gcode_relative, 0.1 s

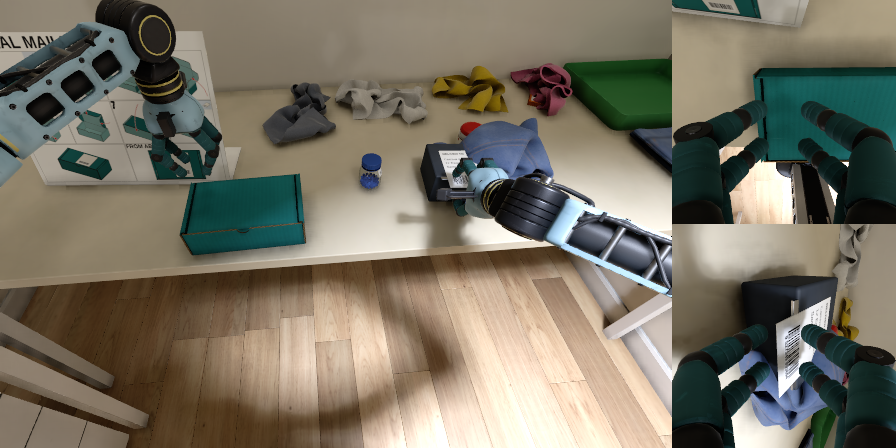R 613 -233 859, 82 3 -57, 57 2 82, 26, tips 18 -20 131, 19 21 131, -19 21 131, -19 -21 131. L 588 271 921, 3 0 -100, 15 -99 0, 26, tips 18 21 131, 19 -21 131, -19 -21 131, -19 21 131. Base. Head 2 50. Camera 131 3 1305, 64 2 -77, 4 -100 0

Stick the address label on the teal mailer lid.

T1 G91 G1 X0.0 Y0.0 Z0.0 A0.0 B0.0 C0.0 S18.1
T1 M100 (thumb) 0.0 2.4 0.0
T1 M100 (index) 0.0 -1.5 0.0
T1 M100 (middle) 0.0 -1.5 0.0
T1 M100 (ring) 0.0 1.9 0.0
T2 G91 G1 X0.0 Y0.0 Z0.0 A0.0 B0.0 C0.0 S26.2
